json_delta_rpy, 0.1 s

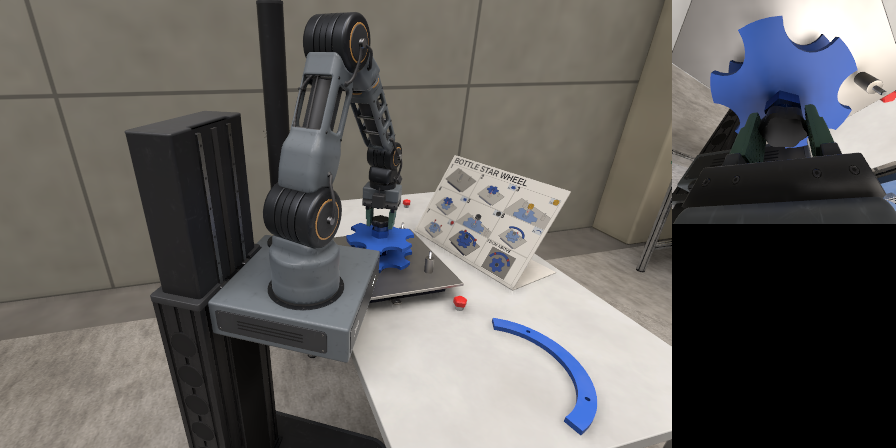R 155 331 172, 0 0 -100, 100 -5 0, 49. Base. Camera 306 -607 607, -26 87 -42, 96 29 0

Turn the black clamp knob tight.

{"arm": {"rotation": {"roll": -0.1, "pitch": 0.1, "yaw": -0.5}, "grip": 0.63}}
